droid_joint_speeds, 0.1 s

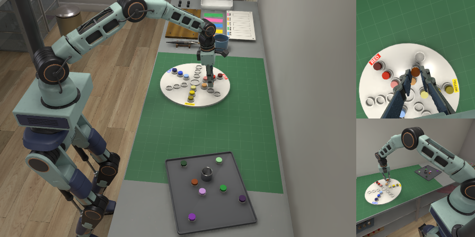R joints -34 60 -4 63 -1 51 36, 613 346 894, 15 0 -99, -4 -100 -1, 24. Torso joints 402. Base. Camera 585 -940 1867, -7 72 -69, 99 10 0

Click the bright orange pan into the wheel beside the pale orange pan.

[0.01, 0.08, 0.00, -0.03, 0.00, -0.05, -0.01, 0.89, -0.001, 0.000, 0.000, 0.00]
